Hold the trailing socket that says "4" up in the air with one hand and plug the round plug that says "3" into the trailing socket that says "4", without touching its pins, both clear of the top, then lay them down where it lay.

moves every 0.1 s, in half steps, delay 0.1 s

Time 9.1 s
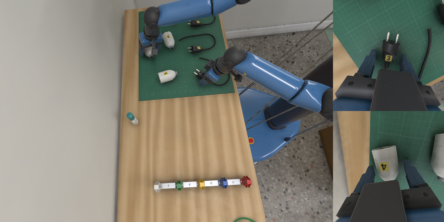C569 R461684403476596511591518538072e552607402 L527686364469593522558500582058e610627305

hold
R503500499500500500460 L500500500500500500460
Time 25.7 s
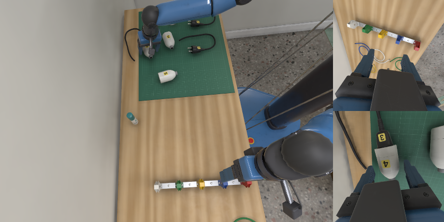C569 R461679402477596514594518530072e553608401 L536638256471594484595531506066e613627295

R549426496
R553436498501500498500
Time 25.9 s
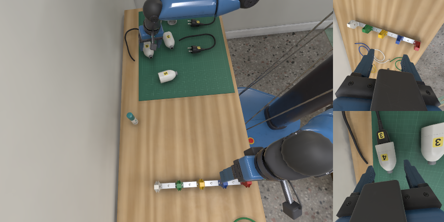C569 R465670402476596514594519530072e558612401 L536638256471594484595531506066e613627295

R546452499
R537466500
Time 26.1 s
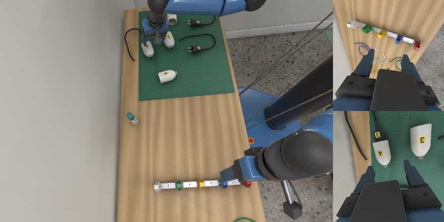C569 R470663401476596514594519530072e563615401 L536638256471594484595531506066e613627294

R520482499
hold
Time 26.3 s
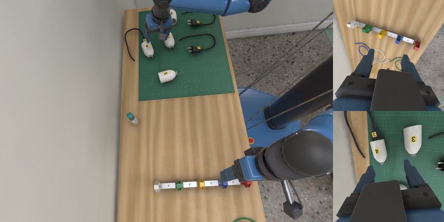C569 R475659402477596514594518530072e566617401 L536638256471594484595531506066e613627295

hold
hold
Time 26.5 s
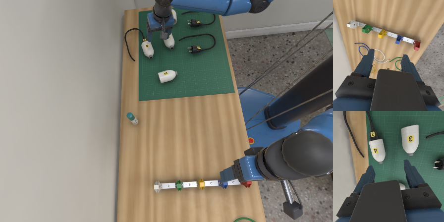C569 R475658401477596514594518530072e567617401 L536638256471594484595531506066e613627295

hold
R502498501
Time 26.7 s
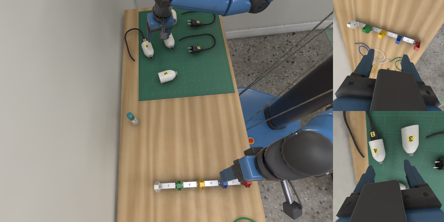C569 R475658401477596514594518530072e567617401 L536638256471594484595531506066e613627295

hold
hold
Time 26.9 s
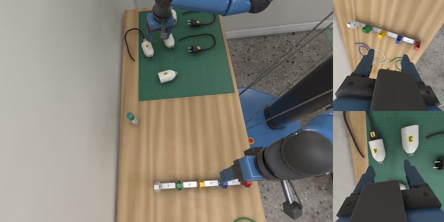C569 R475658402477596514594518530072e567617401 L536638256471594484595531506066e613627295

hold
hold
